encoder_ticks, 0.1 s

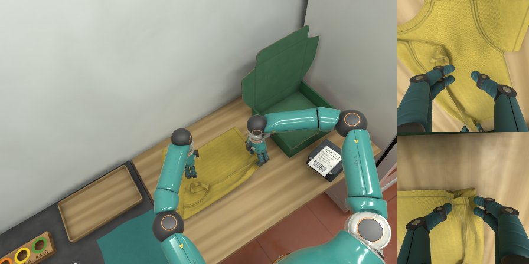R joints 123 69 -94 95 -76 79 52, 550 -210 37, -1 1 -100, -100 1 1, 39, tips 0 -29 146, 12 27 147, -12 27 147. L joints 128 32 -89 50 -74 89 13, 644 42 80, 1 0 -100, 85 -52 1, 30, tips 0 24 146, 12 -23 147, -12 -23 147. Torso joints 366. Base. Camera 76 184 1189, 52 -19 -83, -54 -83 -15
3449,2828,983,3133,1182,2944,2635,39,0,-29,146,12,27,147,-12,27,147,3501,2417,1039,2617,1207,3059,2193,30,0,24,146,12,-23,147,-12,-23,147,366,0,0,2048

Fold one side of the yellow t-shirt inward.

3442,2827,981,3135,1176,2937,2637,40,0,-29,146,12,28,147,-12,28,147,3501,2417,1039,2617,1207,3059,2194,30,0,24,146,12,-23,147,-12,-23,147,366,0,0,2048
